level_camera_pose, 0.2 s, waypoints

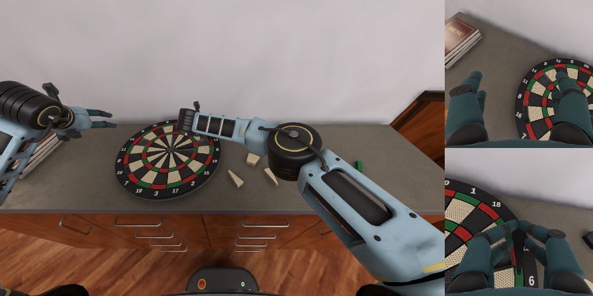R -63 434 526, 19 70 69, 97 -26 0, 0, tips 19 -8 129, 19 7 128, -19 16 131, -19 -16 131. L -434 305 376, -35 71 61, 87 0 50, 112, tips 19 66 131, 19 -66 131, -19 -66 131, -19 66 131. Base. Head 0 47. Camera 522, 0 73 68, 100 0 0
R484609381519570569597474500000t500500500i500500500m500500500r500500500 L392576344465571561587500550112t500500500i500500500m500500500r500500500 B500500500 E500500

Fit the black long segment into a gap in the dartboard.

Rt500501500i500499499m500491497r500509497 L391576344 B500550500
